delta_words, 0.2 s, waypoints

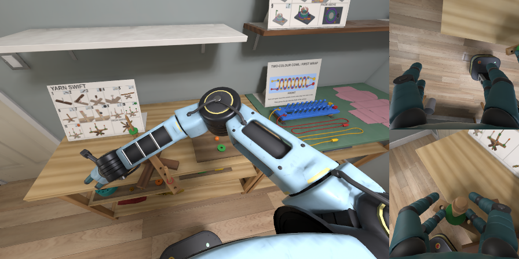R -347 477 227, -63 73 26, 38 0 93, 52, tips 19 -34 131, 19 34 131, -19 29 132, -19 -24 130. L -610 309 105, 0 100 0, 94 0 33, 112, tips 19 66 131, 19 -66 131, -19 -66 131, -19 66 131. Base. Head -19 46. Camera 592, 0 73 69, 100 0 0

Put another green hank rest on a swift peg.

R left 9 away 10 tipaway 0 close 1t500500500i500500500m500493499r500508498 L right 0 B500500500 E500500
